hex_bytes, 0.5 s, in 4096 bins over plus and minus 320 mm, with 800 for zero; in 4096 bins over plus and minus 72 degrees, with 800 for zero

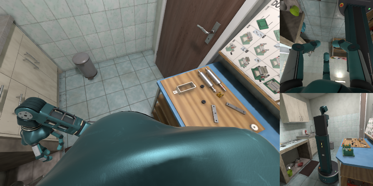R -406 546 -16, 21 76 -61, 97 -26 1, 39, tips 0 -28 153, 24 14 152, -24 14 152. Base. Camera 652, 0 88 47, 100 0 0

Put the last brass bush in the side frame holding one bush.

800800800800800800BB9800800800800800800800800800A547FF7F9
